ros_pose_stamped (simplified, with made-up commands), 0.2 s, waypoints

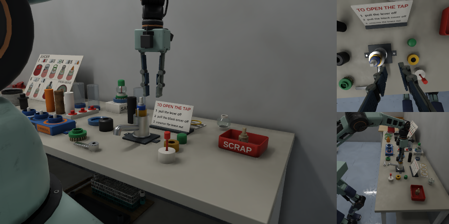R 552 298 178, 0 0 -100, 34 -94 0, 32. Camera 12 -234 299, 73 63 -25, 66 -76 1
pose: {position: {x: 0.5519, y: 0.2984, z: 0.1781}, orientation: {x: -0.985, y: -0.174, z: 0.001, w: 0.001}}
gripper: {position: 0.0317}

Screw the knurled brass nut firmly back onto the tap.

pose: {position: {x: 0.5490, y: 0.2504, z: 0.1601}, orientation: {x: -0.981, y: -0.196, z: 0.001, w: 0.001}}
gripper: {position: 0.0637}
